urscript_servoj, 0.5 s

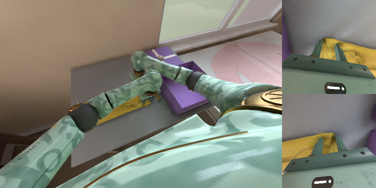R joints 52 30 -52 90 93 -120 -94, 501 -185 16, 0 3 -100, -1 -100 -3, 40. L joints 64 -22 -86 63 88 -112 119, 367 -179 15, 5 3 -100, 2 100 3, 40. Torso joints 312. Base. Head -25 58. Camera 138 -29 534, 48 -22 -85, -42 -91 0
servoj([0.9067, 0.5164, -0.9118, 1.5755, 1.6223, -2.0954, -1.6395]) # right
rq_move(162) # right
servoj([1.1209, -0.3828, -1.4954, 1.1026, 1.5404, -1.9608, 2.0847]) # left
rq_move(162) # left
set_torso([0.312])
set_base([0.000, 0.000, 0.0000])
set_head([-0.4354, 1.0113])

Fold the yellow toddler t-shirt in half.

servoj([0.8996, 0.5168, -0.9082, 1.5702, 1.6106, -2.0833, -1.6537]) # right
rq_move(179) # right
servoj([1.1175, -0.3858, -1.4962, 1.0910, 1.5339, -1.9519, 2.0729]) # left
rq_move(172) # left
set_base([0.000, 0.000, 0.0005])
